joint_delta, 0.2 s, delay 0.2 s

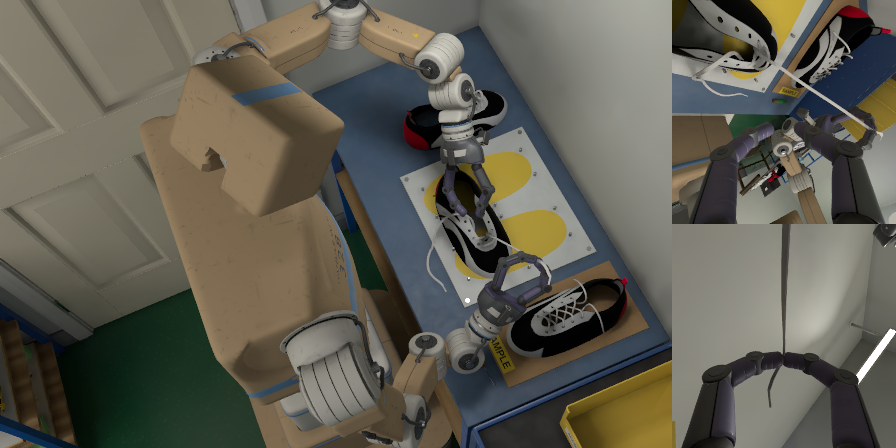R joints 9 8 -56 59 63 51 -5, 436 -133 252, 75 30 59, -64 57 52, 0, tips 0 -8 131, 0 5 132. L joints 69 27 -83 82 -54 17 -93, 382 30 189, -15 -72 -68, 60 -61 51, 23, tips 0 20 146, 0 -20 146. Torso joints 620. Base. Camera 51 -580 1660, 5 43 -90, 92 -37 -12

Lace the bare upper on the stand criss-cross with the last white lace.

R500500500500500499500500t500507496i500489493 L480601406667564291275499t500500500i500500500 B500500500
